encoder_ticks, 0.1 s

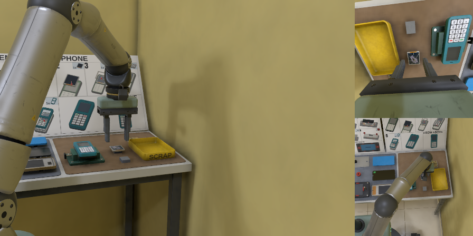R joints -45 28 8 88 -4 64 -35, 384 429 47, 0 0 -100, -100 1 0, 48. Torso joints 327. Camera 95 -636 369, 40 89 -23, 91 -40 5
1533,2365,2141,3054,2002,2777,1647,48,327

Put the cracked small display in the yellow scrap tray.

1533,2365,2141,3057,2001,2772,1648,48,327
